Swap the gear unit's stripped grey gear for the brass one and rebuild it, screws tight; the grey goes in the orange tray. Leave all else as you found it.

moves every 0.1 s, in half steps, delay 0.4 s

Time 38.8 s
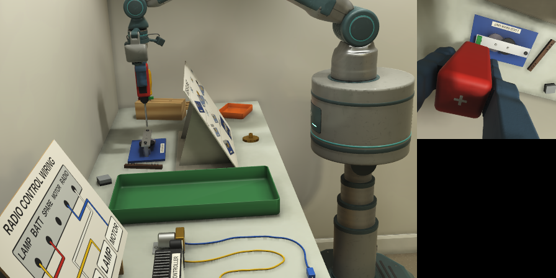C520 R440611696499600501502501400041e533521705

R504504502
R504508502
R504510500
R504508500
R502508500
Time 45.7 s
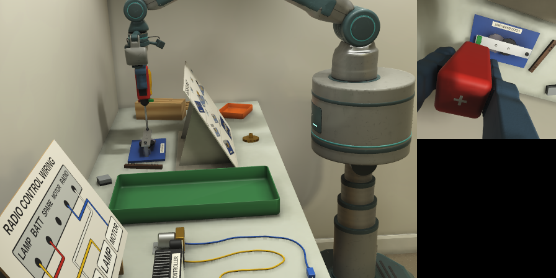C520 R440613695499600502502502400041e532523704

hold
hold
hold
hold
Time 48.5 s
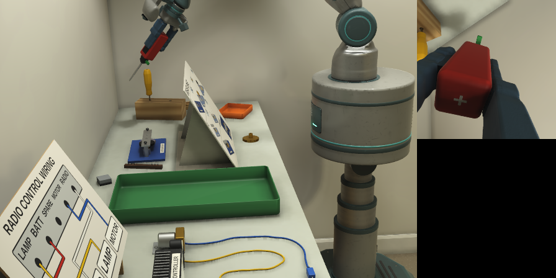C520 R442585740435576509438455436041e566487722

R517532564479534457500
R516532561481530457500
R515536556482528456500
R514538554482528457500
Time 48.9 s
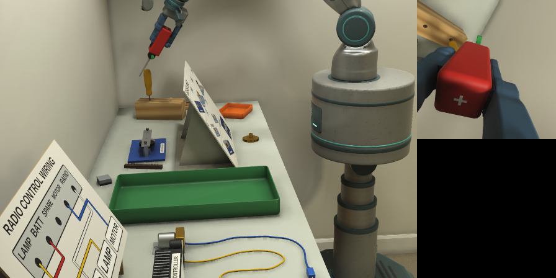C520 R445585757445582514418449474041e563490729

R511542541487524465500
R510542529491516477500
R508534513496508489500
R506524501
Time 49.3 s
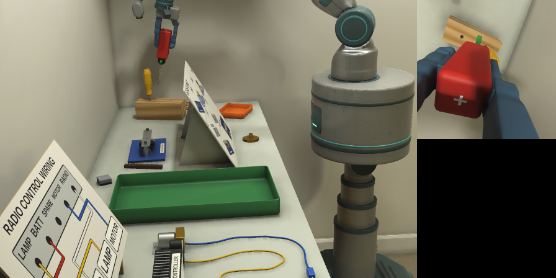C520 R448594773482598507402481507041e548506739

R503512497
R502504498
hold
hold
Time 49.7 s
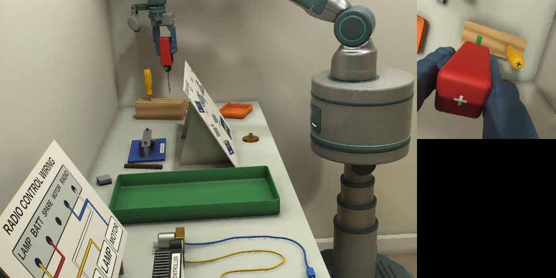C520 R449603781501600501402501520041e537524746

hold
hold
hold
R505496495
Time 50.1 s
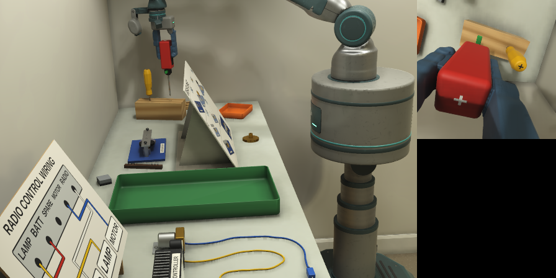C520 R449606781501600501402501520041e537525746

R505496493
hold
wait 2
R503504495
R501516496
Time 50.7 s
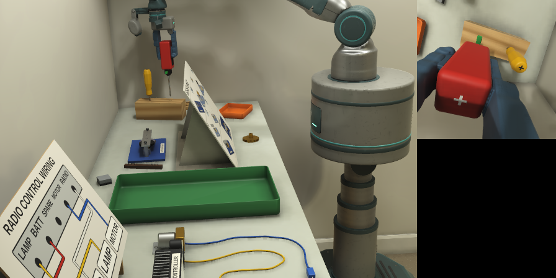C520 R450606780501600501402501520041e537524746

R501524496
R502526498
R503534497
R503544497
R503548497
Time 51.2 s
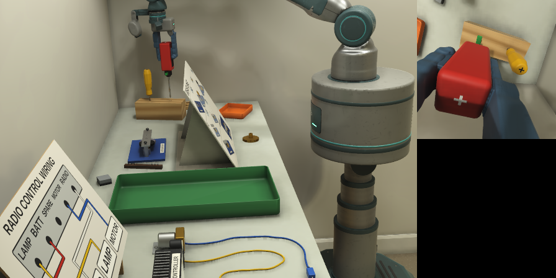C520 R449608780501600501402501520041e536525746

R503544497
R503534497
R503520497
R503506497
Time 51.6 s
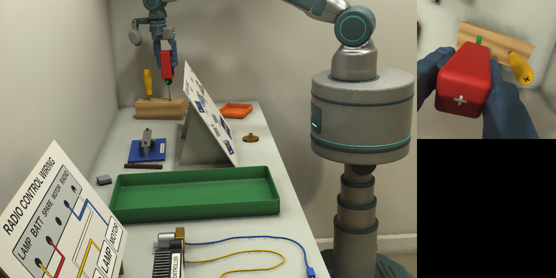C520 R449617780502600501402501520041e535528746

hold
hold
R503496497500500500517
hold
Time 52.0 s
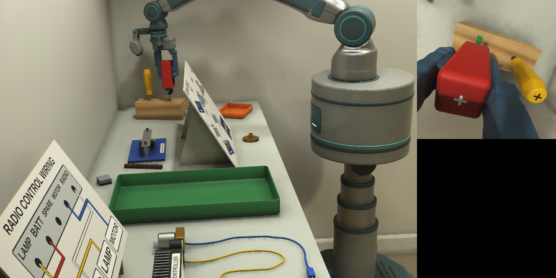C520 R449625780502600501402501520041e534531747

R502496498
hold
hold
hold
R502496498
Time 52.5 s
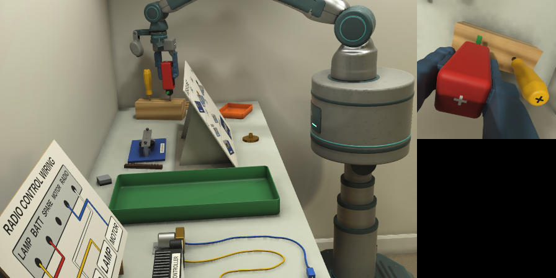C520 R449626780501600501402501520044e534531747

R500484498
R498468498
R498446498
R500432498
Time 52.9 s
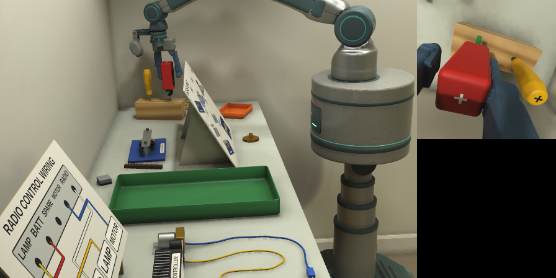C520 R449626780502600501402501520058e534532747

R503432497
R503442495500500500486
R501460487501500504500
R497474476504498511500
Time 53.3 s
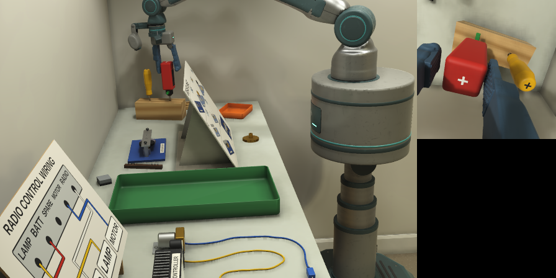C520 R448618780501600501402501520058e534530747

R490474455507496523500
R487468435511494532500
R484462420512492542500
R481462408511492549500
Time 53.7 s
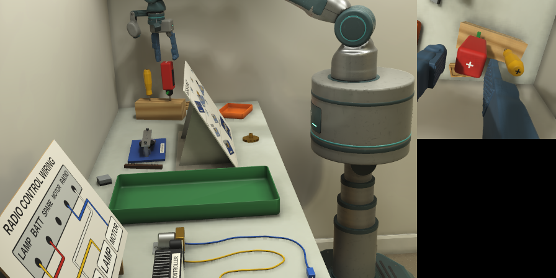C520 R448608779499600502402499520044e536525745

R483466401509490549500
R483476397508488547500
R485488397504488544500
R487498397503488540500
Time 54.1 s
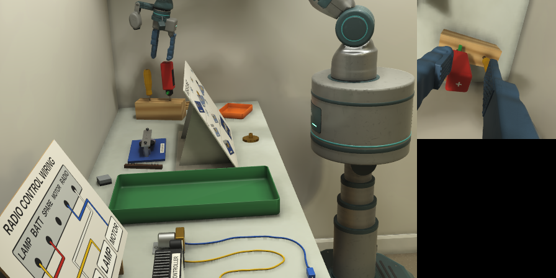C520 R444601764472596509405471514044e546507736

R489512399501488532500
R489528401498488520500
R490544408496490504500
R490556412495490488500
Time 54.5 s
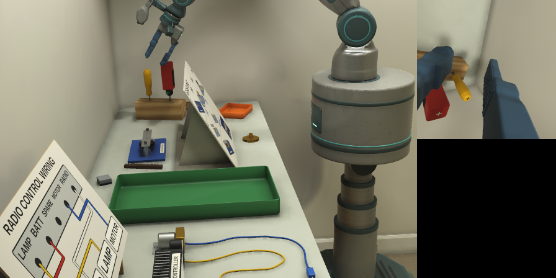C520 R441597742441580509420440505044e557493724

R491568418495492474500
R493576424496494464500
R494582434498494458500
R495582442499494454500
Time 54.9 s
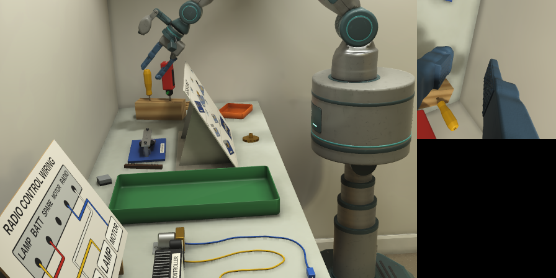C520 R439603724432573504427432500044e555494717

R495584446499496452500
R496584450500496454500
R498578458502496462500
R500566468501498472500
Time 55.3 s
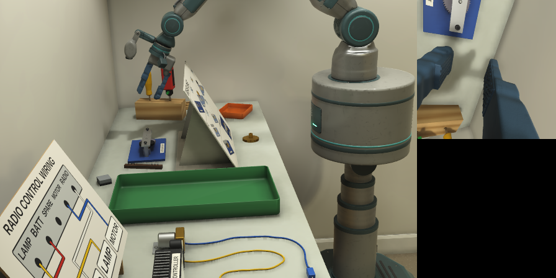C520 R436623706456590499410456497044e544506711

R503546482501500484500
R502530496
R502514502
hold
